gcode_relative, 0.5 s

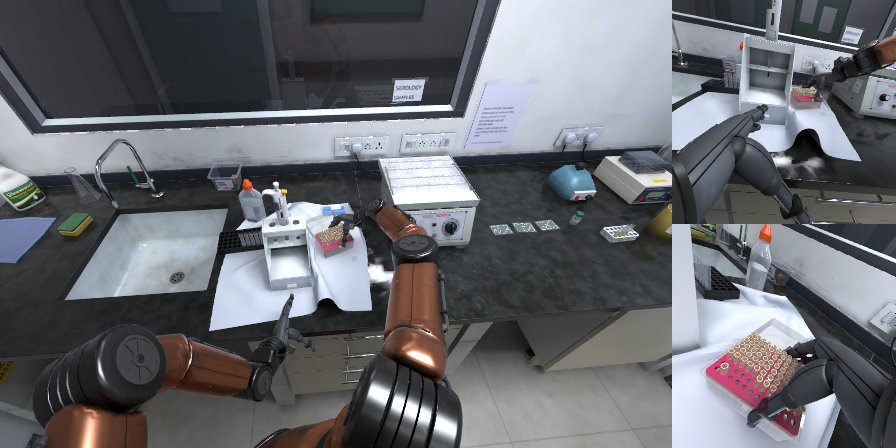R 489 -610 50, 18 38 -91, 93 -36 4, 81, tips 14 -10 103, 18 85 106, 3 90 105, -11 89 102. L 325 -295 81, -34 -78 -53, -92 40 0, 81, tips -3 23 95, 23 -124 78, 3 -129 86, -14 -117 87. Camera 33 -62 813, 46 -54 -70, -76 -65 0

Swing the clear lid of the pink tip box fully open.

T1 G91 G1 X-26.2 Y-4.7 Z-0.5 A0.0 B0.0 C0.0 S69.6
T1 M100 (index) 0.2 -1.6 -0.7
T1 M100 (middle) 0.5 -1.3 0.0
T1 M100 (ring) 0.9 -0.9 0.1
T2 G91 G1 X-0.1 Y-0.1 Z0.0
